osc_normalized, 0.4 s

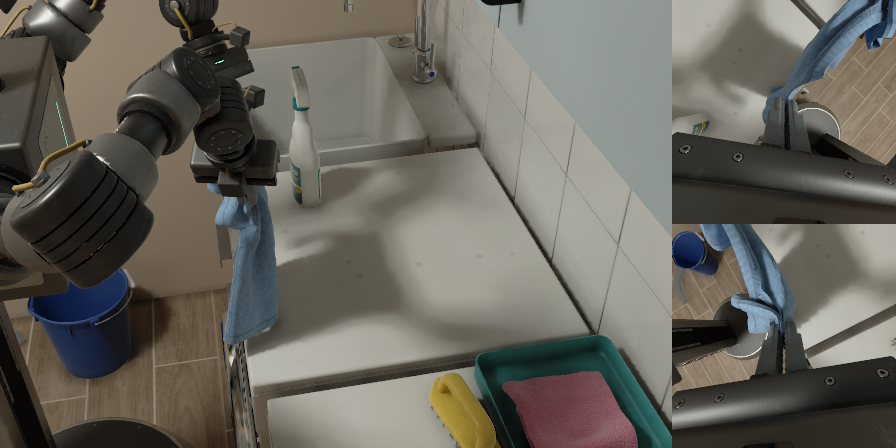R 417 -190 307, 12 43 -89, 96 -28 -1, 5. L 418 8 306, 24 -41 -88, -87 -50 0, 2. Base. Camera 389 -1177 995, 12 79 -61, 98 -18 -3

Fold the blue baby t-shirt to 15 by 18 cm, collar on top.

[0.135, -0.009, -0.209, -0.063, 0.014, -0.069, 1.00, 0.137, -0.006, -0.212, 0.095, 0.068, 0.100, 1.00, 0.000, 0.000, 0.000]
